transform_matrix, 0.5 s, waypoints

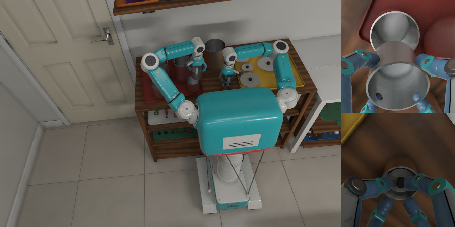R 362 -20 74, 1 0 -100, 0 100 0, 24, tips 0 -18 123, 18 0 123, 0 19 123, -18 0 123. L 401 168 158, 12 3 -99, 17 98 5, 58, tips 0 35 122, 36 0 122, 0 -37 122, -36 0 122. Base. Camera -740 289 1267, 60 5 -80, -6 -99 -11
right matrix: -1.000 0.005 0.011 0.362 0.005 1.000 0.001 -0.020 -0.011 0.001 -1.000 0.074; gripper: 0.024; thumb: 0.000 -0.018 0.123; index: 0.018 0.000 0.123; middle: 0.000 0.019 0.123; ring: -0.018 0.000 0.123
left matrix: -0.978 0.169 0.120 0.401 0.173 0.984 0.028 0.168 -0.113 0.048 -0.992 0.158; gripper: 0.058; thumb: 0.000 0.035 0.122; index: 0.036 0.000 0.122; middle: 0.000 -0.037 0.122; ring: -0.036 0.000 0.122
base: 0.000 0.000 0.000

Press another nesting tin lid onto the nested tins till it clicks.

right matrix: -1.000 0.006 0.006 0.420 0.006 1.000 -0.004 -0.209 -0.006 -0.004 -1.000 0.071; thumb: 0.000 -0.019 0.123; middle: 0.000 0.018 0.123
left matrix: -0.989 0.099 0.113 0.428 0.104 0.994 0.041 -0.018 -0.108 0.052 -0.993 0.134; gripper: 0.044; thumb: 0.000 0.002 0.106; index: -0.010 -0.002 0.094; middle: 0.001 0.009 0.095; ring: 0.009 -0.002 0.096
